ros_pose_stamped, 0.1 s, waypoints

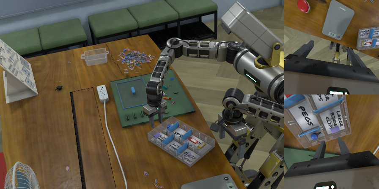R 499 -209 68, 1 0 -100, 97 25 1, 40. L 397 282 280, 0 0 -100, 0 -100 0, 110. Base. Camera 979 1120 1238, -25 -78 -57, -92 37 -10
right_pose: {position: {x: 0.4986, y: -0.2086, z: 0.0681}, orientation: {x: 0.614, y: 0.790, z: 0.001, w: 0.004}}
right_gripper: {position: 0.0404}
left_pose: {position: {x: 0.3974, y: 0.2817, z: 0.2803}, orientation: {x: 1.000, y: 0.000, z: 0.000, w: 0.000}}
left_gripper: {position: 0.1100}
base: {forward: 0.0000, left: 0.0000, turn_left: 0.000}

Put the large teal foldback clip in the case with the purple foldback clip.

right_pose: {position: {x: 0.4797, y: -0.2401, z: 0.0721}, orientation: {x: 0.674, y: 0.739, z: 0.001, w: 0.004}}
right_gripper: {position: 0.0410}
left_pose: {position: {x: 0.3975, y: 0.2807, z: 0.2808}, orientation: {x: 1.000, y: 0.000, z: 0.000, w: 0.000}}
base: {forward: -0.0010, left: 0.0000, turn_left: 0.000}
